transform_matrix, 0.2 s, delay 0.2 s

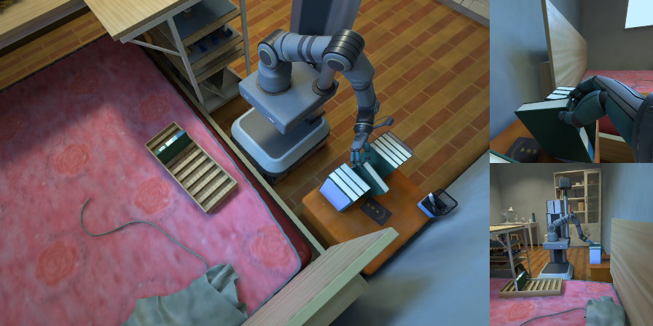R 47 475 281, 26 77 -58, 96 -14 25, 22, tips 14 22 104, 17 57 105, 2 58 105. Base. Camera 555 509 1135, -20 -35 -92, -77 64 -8
matrix: -0.110 0.959 0.262 0.047 0.622 -0.139 0.770 0.475 0.775 0.248 -0.581 0.281; gripper: 0.022; thumb: 0.014 0.022 0.104; index: 0.017 0.057 0.105; middle: 0.002 0.058 0.105
base: 0.000 0.000 0.000

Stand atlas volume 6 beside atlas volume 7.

matrix: -0.112 0.954 0.277 0.049 0.625 -0.149 0.767 0.431 0.773 0.259 -0.579 0.257; gripper: 0.008; thumb: 0.012 0.047 0.095; index: 0.016 0.038 0.099; middle: 0.003 0.050 0.103
